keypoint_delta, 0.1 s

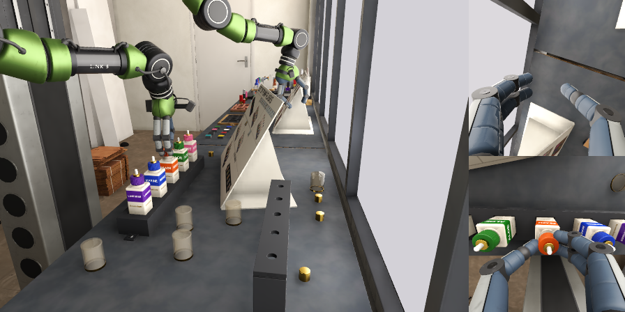R -186 248 820, 1 100 -7, -5 -7 -100, 19, tips 0 -18 144, 12 17 146, -12 18 146. L 238 197 1247, 34 94 -7, -94 34 1, 40, tips 0 29 146, 12 -28 147, -12 -28 147. Base. Camera 377, -1 32 95, 100 2 0

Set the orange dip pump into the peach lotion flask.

R503500500503499485488502517t500511496i500491497m500490497 L500500500496502501504499501t500500500i500500500m500500501 B500500500
